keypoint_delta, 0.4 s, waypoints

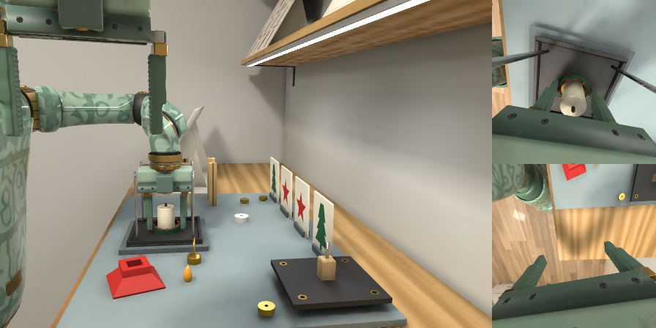R -145 30 359, -1 100 1, 94 1 33, 110. L -164 278 790, 0 100 1, 99 0 15, 58. Base. Camera 322, 0 18 98, 100 -2 0

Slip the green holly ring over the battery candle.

R500500500 L499503501492500497510500500 B500499500
